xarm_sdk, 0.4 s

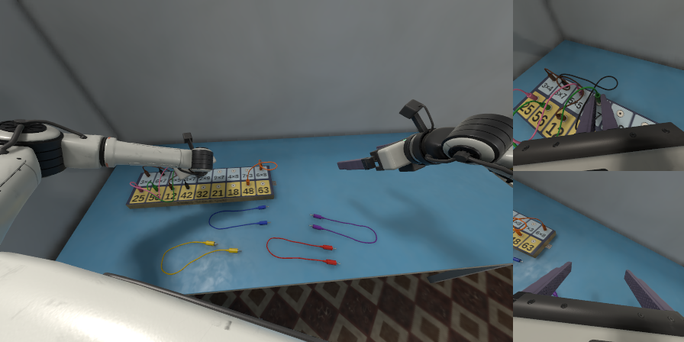R 594 -201 227, 61 24 -76, 54 -82 18, 128. L 543 399 72, 41 58 -71, 82 -58 0, 12. Base. Head 14 48. Camera 146 19 589, 65 16 -74, 24 -97 0
right.set_servo_cartesian([593.9, -201.0, 227.3, 166.8, -38.8, 41.7])
right.set_gripper_position(850)
left.set_servo_cartesian([542.6, 398.6, 72.4, -179.8, -45.1, 54.6])
left.set_gripper_position(79)
base.move(0.0, 0.0, 0.0)
head.move(14.1, 48.1)

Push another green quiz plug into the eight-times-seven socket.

right.set_servo_cartesian([593.9, -200.9, 227.3, 166.8, -38.8, 41.7])
left.set_servo_cartesian([541.6, 398.7, 64.2, -180.3, -45.5, 54.9])
left.set_gripper_position(0)
base.move(-0.1, 0.0, 0.0)
